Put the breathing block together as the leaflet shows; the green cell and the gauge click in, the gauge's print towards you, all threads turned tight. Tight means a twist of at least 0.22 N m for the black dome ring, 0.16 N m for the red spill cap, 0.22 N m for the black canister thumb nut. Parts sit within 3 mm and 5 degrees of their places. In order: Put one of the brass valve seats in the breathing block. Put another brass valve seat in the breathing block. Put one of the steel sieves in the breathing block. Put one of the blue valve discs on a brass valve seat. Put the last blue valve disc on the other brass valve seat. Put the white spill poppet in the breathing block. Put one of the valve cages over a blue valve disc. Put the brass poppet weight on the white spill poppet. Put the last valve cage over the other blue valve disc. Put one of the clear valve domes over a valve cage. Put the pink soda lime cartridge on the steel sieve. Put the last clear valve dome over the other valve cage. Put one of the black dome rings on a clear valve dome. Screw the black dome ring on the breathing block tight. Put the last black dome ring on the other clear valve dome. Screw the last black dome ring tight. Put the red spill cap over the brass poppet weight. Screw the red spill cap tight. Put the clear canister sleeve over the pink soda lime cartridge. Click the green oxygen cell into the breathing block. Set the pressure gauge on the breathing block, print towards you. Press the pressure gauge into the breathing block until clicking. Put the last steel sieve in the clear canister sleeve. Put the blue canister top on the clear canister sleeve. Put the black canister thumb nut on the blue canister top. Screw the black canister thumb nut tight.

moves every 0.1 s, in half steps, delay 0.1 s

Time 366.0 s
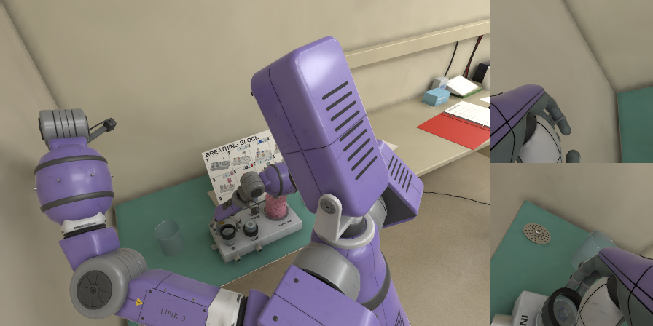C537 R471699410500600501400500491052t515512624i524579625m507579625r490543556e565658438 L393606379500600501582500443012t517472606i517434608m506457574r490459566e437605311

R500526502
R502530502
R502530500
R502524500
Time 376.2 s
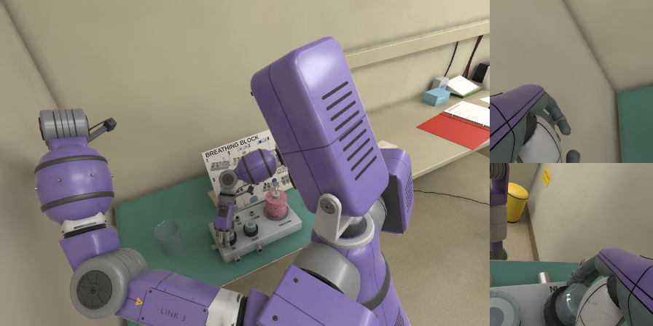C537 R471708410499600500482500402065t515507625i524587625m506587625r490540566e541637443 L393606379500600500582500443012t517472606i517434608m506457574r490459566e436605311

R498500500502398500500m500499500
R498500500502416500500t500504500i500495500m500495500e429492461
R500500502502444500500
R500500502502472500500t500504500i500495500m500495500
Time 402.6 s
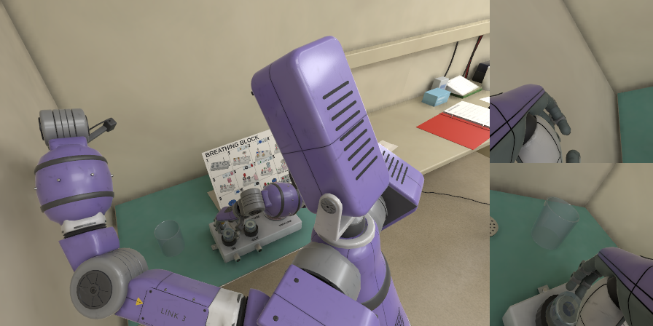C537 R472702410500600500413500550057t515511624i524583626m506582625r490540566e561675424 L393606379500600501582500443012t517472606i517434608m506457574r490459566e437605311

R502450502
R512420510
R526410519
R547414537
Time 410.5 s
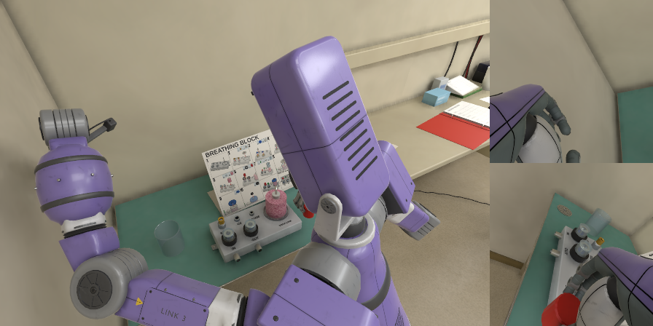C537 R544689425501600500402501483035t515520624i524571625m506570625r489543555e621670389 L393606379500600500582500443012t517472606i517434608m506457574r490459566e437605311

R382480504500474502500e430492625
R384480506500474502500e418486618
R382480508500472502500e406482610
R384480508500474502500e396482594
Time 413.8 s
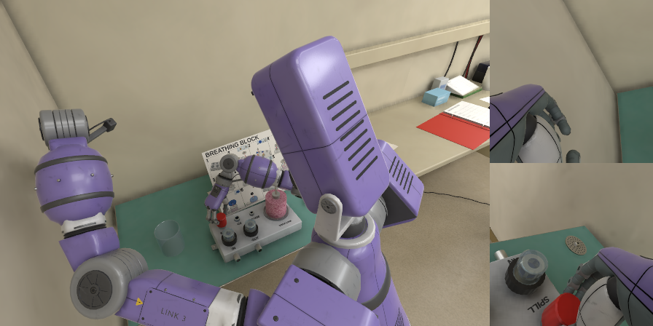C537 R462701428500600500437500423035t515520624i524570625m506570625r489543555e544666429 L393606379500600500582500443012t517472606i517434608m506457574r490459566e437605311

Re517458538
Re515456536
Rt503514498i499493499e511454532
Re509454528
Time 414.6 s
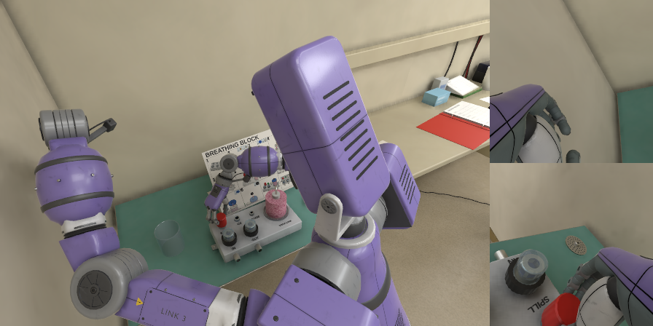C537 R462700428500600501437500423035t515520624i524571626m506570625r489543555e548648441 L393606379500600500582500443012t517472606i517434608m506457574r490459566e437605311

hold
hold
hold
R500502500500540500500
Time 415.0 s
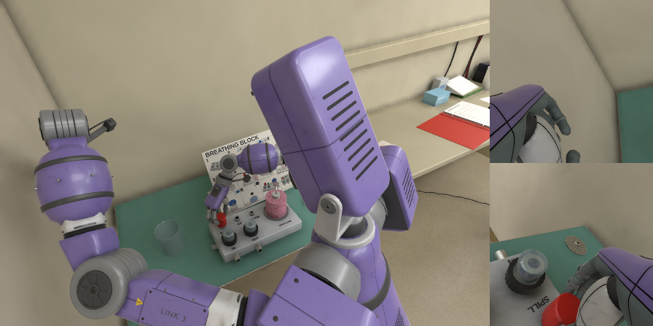C537 R462700428500600500437500423035t516520625i524571626m506570625r489543555e548643443 L393606379500600501582500443012t517472606i517434608m506457574r490459566e437605311

R500502500500580500500
R502502500500596500500
R500502498500590502500
R500502498500586502500
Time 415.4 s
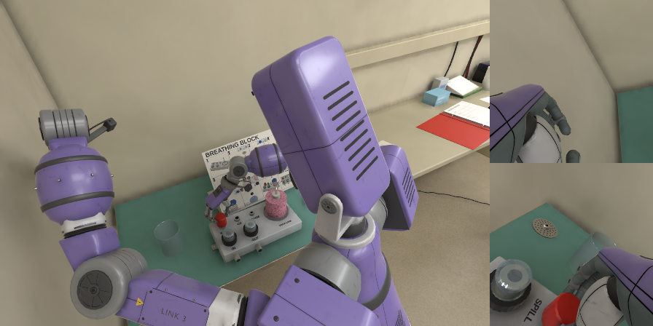C537 R462701428501600501407501462035t516521625i524571626m506570625r489543555e555641445 L394606378500600501582500443012t517472606i517434608m506457574r490459566e437605311

R500502498500590502500
R498502498500592500500
R498502498500596500500
R498502498500602502500
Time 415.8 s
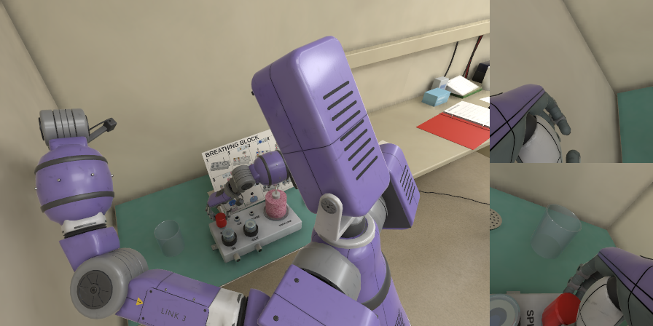C537 R463701428501600500403501523035t515520625i524571626m506570625r489543555e558644445 L394606379500600500582500443012t517472606i517434608m506457574r490459566e437605311

R498502500502606502500
R498502500502606500500
R496502500502604500500e421538458
R496502500500592500500t501508499i500496499m500497499
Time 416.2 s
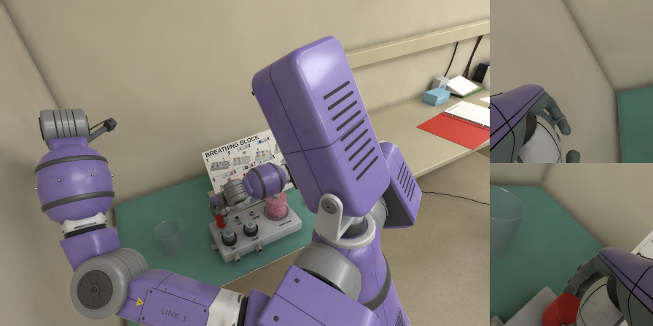C537 R463701428501600500442501582035t515520625i524571626m506570625r489543555e549653439 L394606378500600500582500443012t517472606i517434608m506457574r490459566e437605311

R496502500502558500500t500501500i500499500m500499500
R498502500502526500500t501500500i500501500m500501500
R498502500500504500500t502499500i500502500m500502500
R498500500500480500500t502499500i500503500m500502500
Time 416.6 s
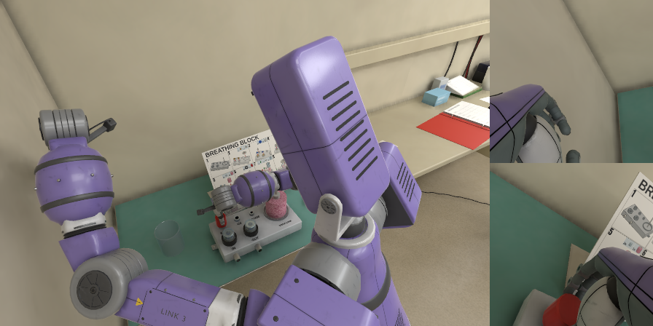C537 R463701428501600500473500596038t513518625i524571626m506572625r489543555e539657433 L393606379500600500582500443012t517472606i517434608m506457574r490459566e437605311

R498498500500442502500t501498500i500503500m500502500
R500498500500412502500t501494500i500507500m500506500r500499503e569468541
R502500500500396500500t500496500r500499505
R502498500500394500500t500499500i500503500r500499506
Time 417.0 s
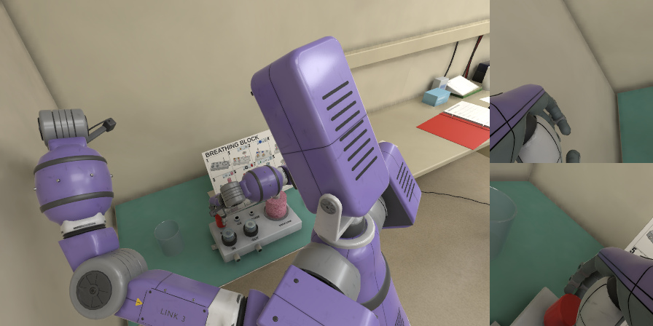C537 R462701428501600500435500576047t515514625i524577626m506576625r489542557e547654438 L393606378500600501582500443012t517472606i517434608m506457574r490459566e437605311

R500500500498394500500r501499506
R500498500498398502500r501499505e541454525
R500498500498402502500
R500498502498410502500r500499502e500458516
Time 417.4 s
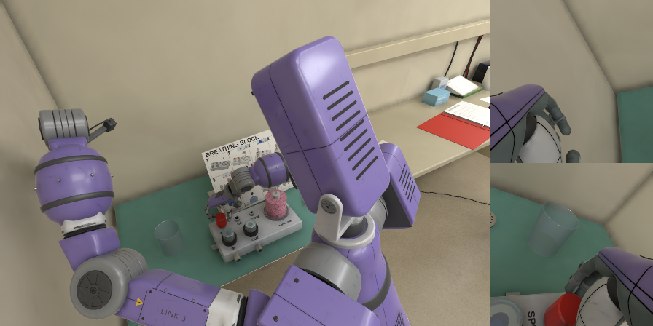C537 R463701428501600501401501513049t515514625i524579626m506579625r490541565e558646444 L393606379500600501582500443012t517472606i517434608m506457574r490459566e437605311

R498498502498414502500
R498496504498416502500r500500501
R498498500498412500500
R498498500500404500500
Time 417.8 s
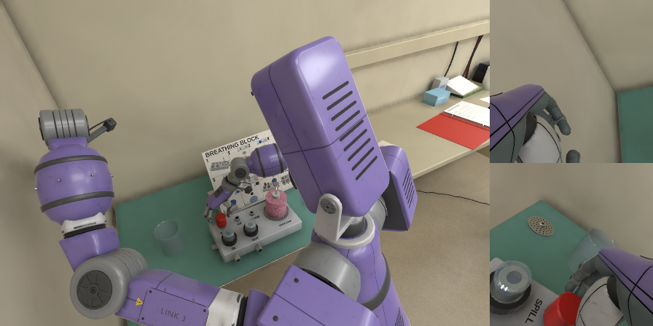C537 R463701428500600500411500455049t515515625i524579626m506579625r490540566e556640446 L393606379500600501582500443012t517472606i517434608m506457574r490459566e437605311

R498500498500396500500
R500500498500396500500
R500500500500396500500
R500498500500394500500
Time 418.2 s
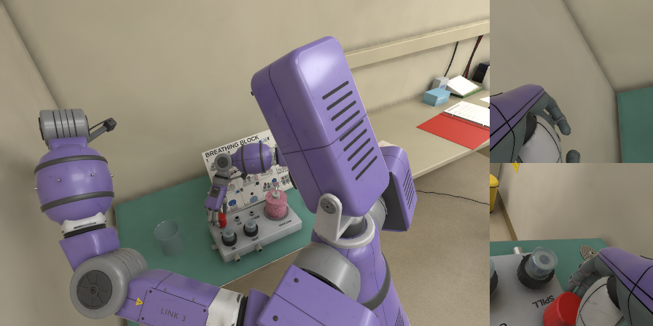C537 R463701428500600500462500407049t515515625i524579626m506579625r490540566e542642442 L393606379500600500582500443012t517472606i517434608m506457574r490459566e437605311

R500500500500392500500e385474446
R500500500502394500500
R500498502502410500500t500505500i500494500m500495500
R500500500502440498500
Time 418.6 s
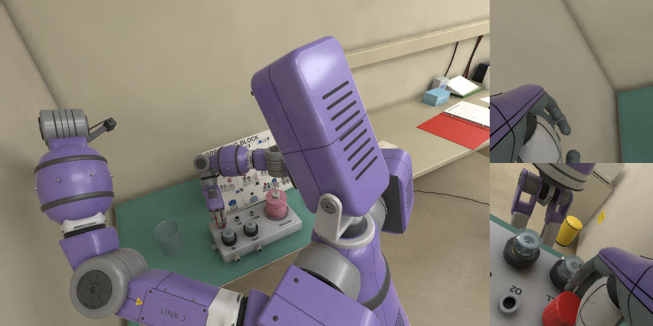C537 R462701428499600499535500406049t515515625i524578626m506578625r490540566e520638432 L393606379500600501582500443012t517472606i517434608m506457574r490459566e437605311

R500500502502468498500t500505500i500494500m500495500
Rt500505500i500494500m500495500
Rt500505500i500499500m500495500
Rt500500499m500498500
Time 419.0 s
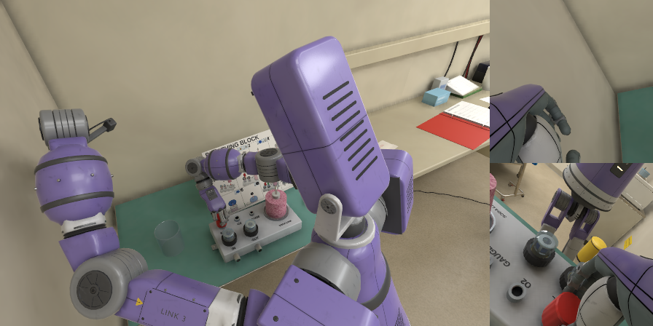C537 R463701428500600499554500416037t515520625i524573626m506572626r490540566e512637425 L393606378500600501582500443012t517472606i517434608m506457574r490459566e437605311

Rt500505499i499495499m500498499r500500499
R500502502502518500500t501509498i499492498m500496498r500500497
R500502502502558500500t501510498i499492498m500495498
R500502502500592500500t501511498i499492498r500500497e587512566
R500500502500608500500t501512498i499491499m500494499r500500497
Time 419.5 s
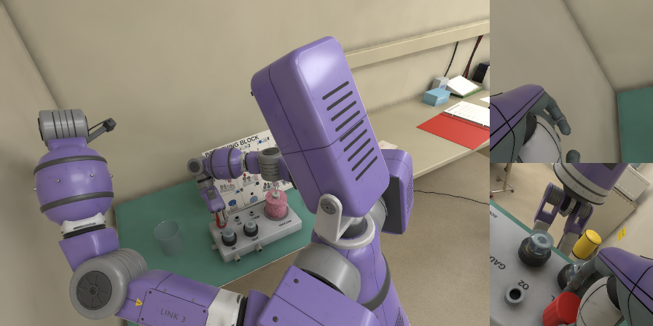C537 R462701428500600501540501408035t515521624i524572625m506571625r490540564e516638428 L393606378500600501582500443012t517472606i517434608m506457574r490459566e437605311

R500500502500608500500r500500497
R500500502500610502500r500500497
R500502502498612502500i499491498m500494498r500500497e613500542
R500502502498610502500
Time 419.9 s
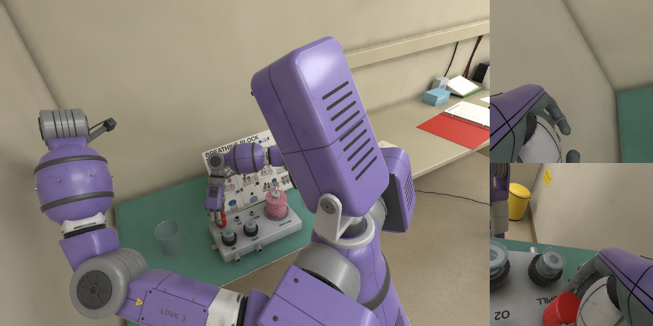C537 R463701428501600501466502406035t515522624i524572626m506571625r490540560e538641441 L393606378500600501582500443012t517472606i517434608m506457574r490459566e437605311

R500502502500606502500r500501498
R502502502500594502500
R502502502500588502500
R502502500500582500500t502513497r500501499
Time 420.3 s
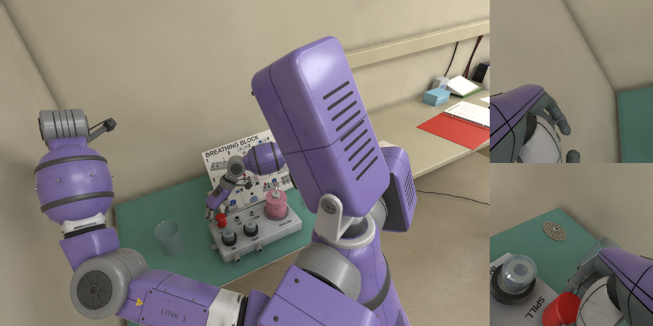C537 R463701428501600501412501452035t515521624i525571626m506571625r490541557e554638446 L393606378500600501582500443012t517472606i517434608m506457574r490459566e437605311

R502502500500584500500
R502502500500586500500
R500500500500596502500r499501499
R500500500500604502500
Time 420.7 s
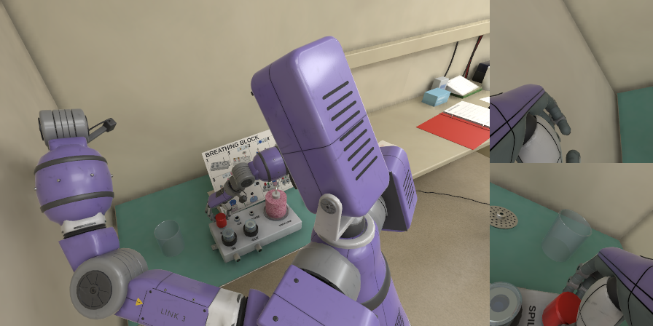C537 R463701428501600500400501509034t515522624i525571626m506571625r490542557e558639446 L393606379500600501582500443012t517472606i517434608m506457574r490459566e437605311

R500500500500608500500
R500502500500608500500
R500500500502610500500
R500500500502598498500t502509499i499495499m500497499
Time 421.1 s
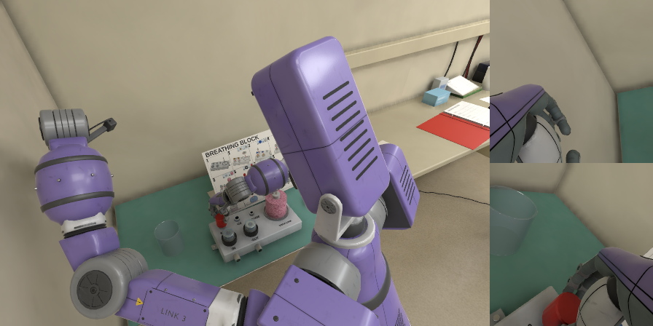C537 R463701428500600499432500574035t515521624i525571626m506571625r489543556e549648441 L393606379500600500582500443012t517472606i517434608m506457574r490459566e437605311

R500500500502562498500t500503500i500499500m500499500
R500500500500528498500t501500500i500501500m500501500e474502489
R500500498500504500500t501500500i500502500m500502500
R500500498500482500500t501499500i500503500m500503500
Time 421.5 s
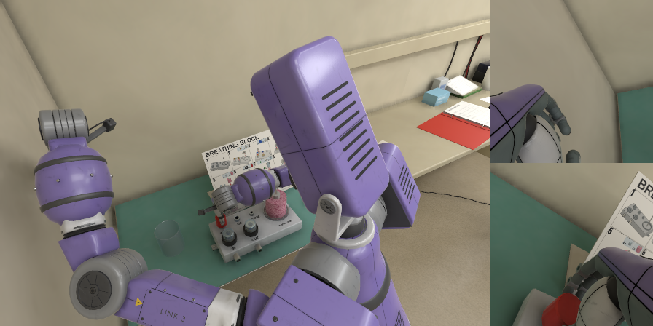C537 R463701428500600500474500597037t514519624i525571626m506571625r489543556e539653435 L393606378500600501582500443012t517472606i517434608m506457574r490459566e437605311

R500502498500444500500t501498500i500503500m500503500
R500502500500412498500t500495500i500506500m500505500r500499502
R502500500500394500500t500496500i499505500r501498506e579460540
R502498500498392500500m500503500r501497507
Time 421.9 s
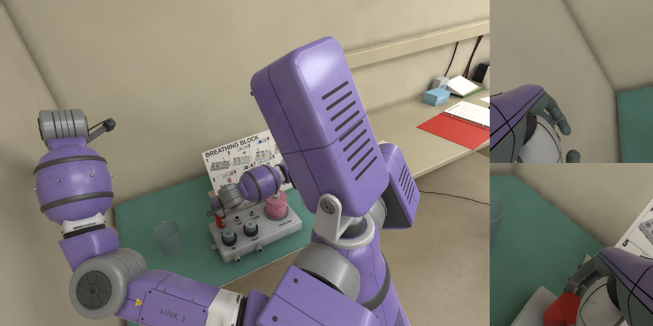C537 R463701428501600500444500583044t515517624i525576626m506575625r489543556e546650440 L393606378500600501582500443012t517472606i517434608m506457574r490459566e437605311

R502500500498394500500r500498506
R500500500498396500500r500500504
R500500500498404502500r500500503e520454518
R498498502498412502500
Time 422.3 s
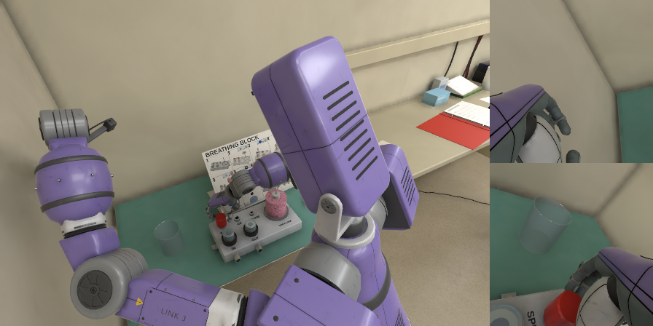C537 R463702428502600501403501523049t515515624i524579626m506578625r490540564e558642445 L393606379500600501582500443012t517472606i517434608m506457574r490459566e437605311

R500498504498418502500r500500501
R498498502498420500500
R498498502498420500500
R498498500498412500500
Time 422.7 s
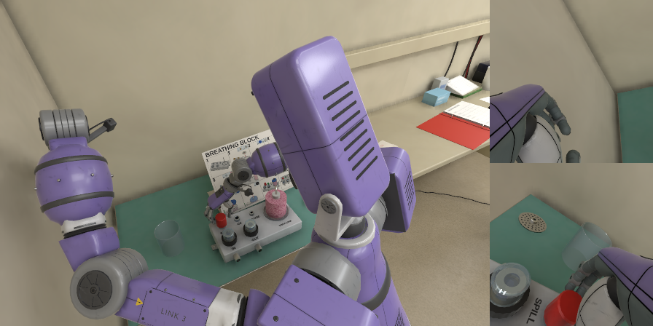C537 R463701429501600501407501464049t515514624i524579626m506578625r490540566e556636447 L393606379500600501582500443012t517472606i517434608m506457574r490459566e437605311

R498500500498404502500
R498500498500396502500
R498500498500394502500e401502466
R498498500500394500500
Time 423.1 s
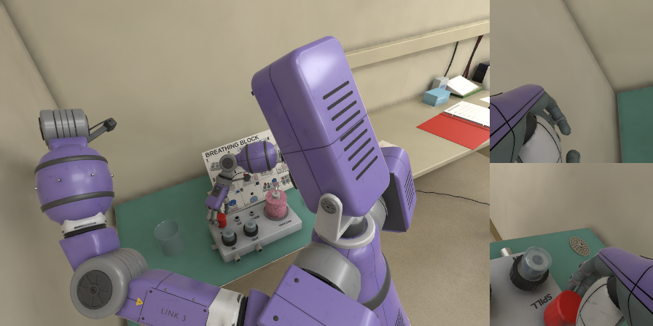C537 R463701429500600500448500415049t515514624i524579626m506578625r490540566e544640443 L393606379500600500582500443012t517472606i517434608m506457574r490459566e437605311

R498498500500394500500t500502500i500498500m500499500
R500500498502418500500t500505500i500495500m500495500
R500500500502450500500i500494500
R500500504504478498500t500505500i500494500m500495500
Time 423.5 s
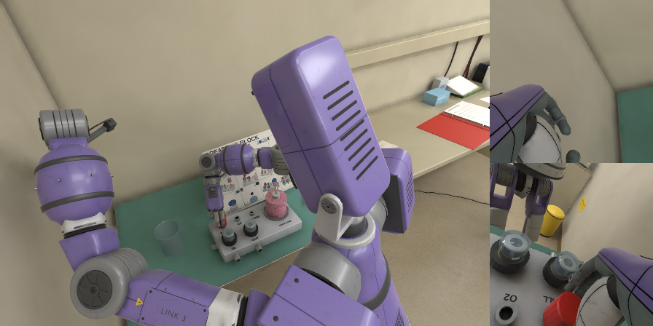C537 R463701428499600499514499401045t515516624i524577626m506577625r490540566e524639434 L393606379500600500582500443012t517472606i517434608m506457574r490459566e437605311

R500502502502492498500t500504500i500494500m500496500
Rt500504500i500499500m500501500
Rt499500500i500497499m500499500
R502502502502502500500t500504499i499495499m500497499r500500499
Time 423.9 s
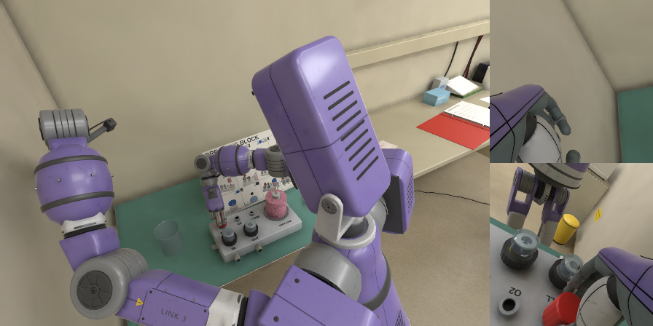C537 R463701428500600499524500403037t515521625i524573626m506573625r490540566e520638431 L393606378500600501582500443012t517472606i517434608m506457574r490459566e437605311

R502502502502534500500t500509498i499492499m500494499r500500497
R500502502500576500500t501513497i499491498m500493498e579506550
R502502504500604500500r500500497
R502500504500610500500r500500497
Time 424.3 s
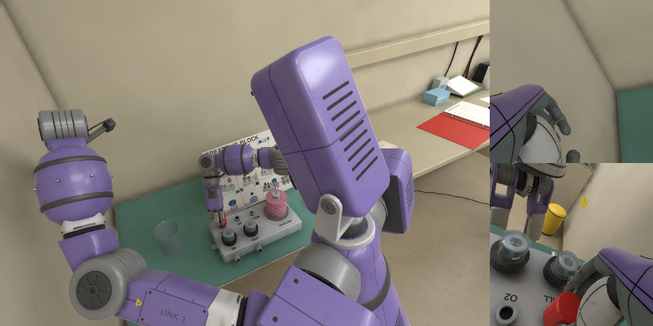C537 R463701428500600501500501400035t515522624i524573626m506572625r490540564e528639436 L393606378500600501582500443012t517472606i517434608m506457574r490459566e437605311

R502500504500614500500t502511498
R500500502500614502500r500500497e601484532
R502500502500604502500
R502500502500590502500r500501497
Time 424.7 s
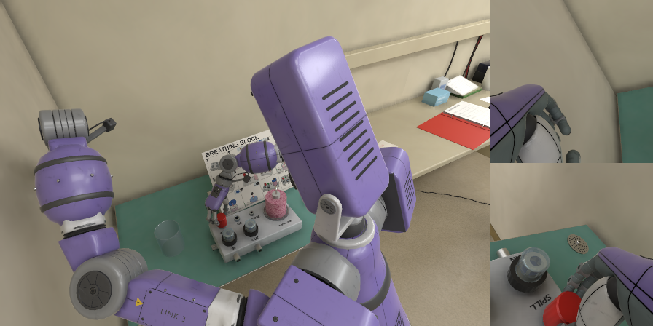C537 R463701428501600501430502429035t515522624i524573625m506572625r490540560e549638445 L393606378500600501582500443012t517472606i517434608m506457574r490459566e437605311

R502502502498582502500
R502500500500580502500
R502500500500580500500r500501499
R500502500500584500500
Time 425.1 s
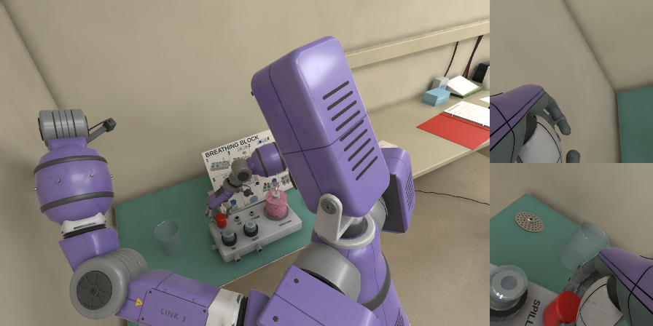C537 R463701428501600501402501480035t516522624i524573625m506572625r490541557e557635447 L393606378500600501582500443012t517472606i517434608m506457574r490459566e437605311

R500502500500594500500
R500500500500604502500r500501499
R500500500502610502500
R500500500502612500500
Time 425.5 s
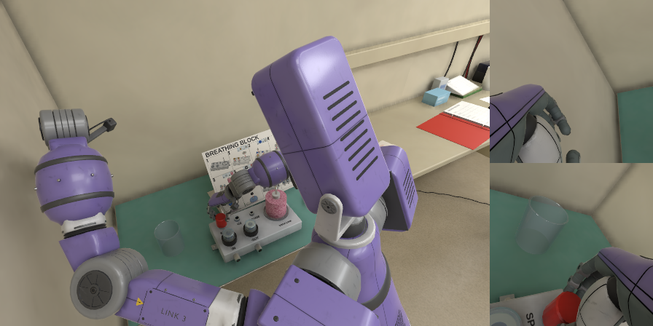C537 R463701428501600500410501543035t516522624i524572625m506572625r490542556e555641445 L394606379500600501582500443012t517472606i517434608m506457574r490459566e437605311

R498500500502610500500
R498500500500598500500t501508498i499495499m500497499e423532460
R500500500500564500500t500502500i500499500m500499500
R500500500500526498500t501500500i500501500m500501500
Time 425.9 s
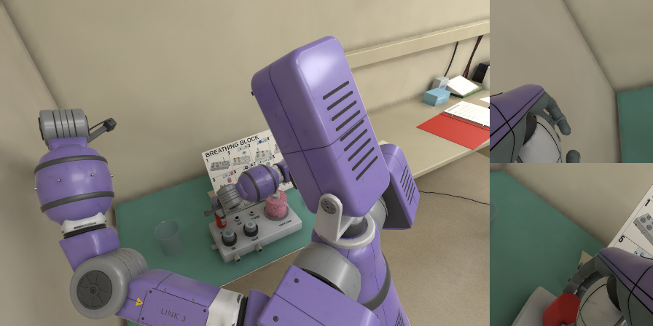C537 R463701428500600500464500593035t515521624i524571625m506571625r490543556e541650438 L393606378500600501582500443012t517472606i517434608m506457574r490459566e437605311

R500500500500504498500t501499500i500502500m500502500
R500500500500482500500t501499500i500503500m500503500
R500500500500446500500t501498500i500503500m500503500
R500500500500414500500t501496500i500505500m500505500r500499502e565470537
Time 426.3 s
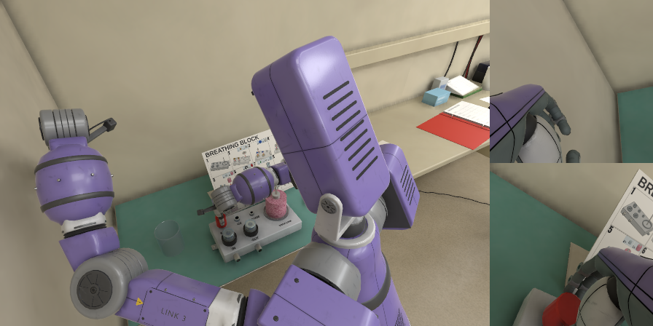C537 R463701428500600500471500596040t515519624i524574625m507573625r490543556e539651437 L393606379500600501582500443012t517472606i517434608m506457574r490459566e437605311

R502500500500398500500t500496500r500499505
R504502500500396500500r500499505
R502500500498396500500t499499500r500499506e563458527
R500498500498398500500r500499505
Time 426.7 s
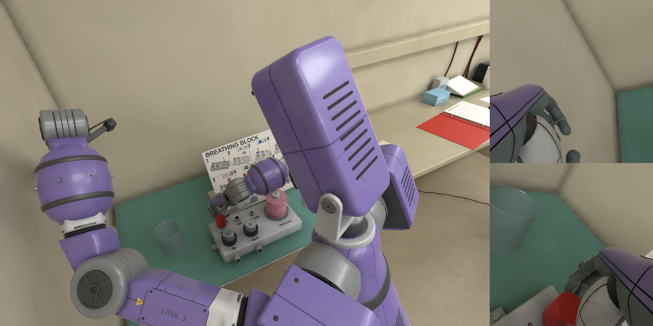C537 R463702428501600501419500559048t516515624i524578625m507578625r490542560e552645444 L394606379500600501582500443012t517472606i517434608m506457574r490459566e437605311

R500498502498406502500r500499504
R500500500498414502500e506460514
R500500502498422502500i499500500
R498498504498422500500
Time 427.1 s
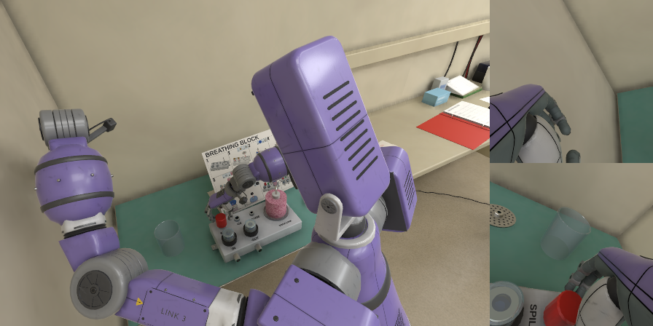C537 R463702428501600501400501496049t515514624i524579625m507578625r490540565e558636447 L393606379500600500582500443012t517472606i517434608m506457574r490459566e437605311

R498498504498422500500
R498498500498416502500
R500500498498408502500
R498500498500404500500
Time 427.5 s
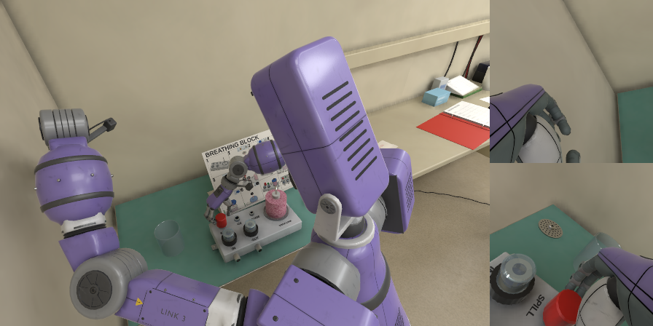C537 R463702429501600500417501444049t515514624i523579625m507578625r490540566e553636447 L393606379500600501582500443012t517472606i517434608m506457574r490459566e437605311

R498500500500398500500
R498500500500398500500e397500460
R498498500500398500500t500501500i500499500
R498498500502416500500t500505500i500495500m500496500
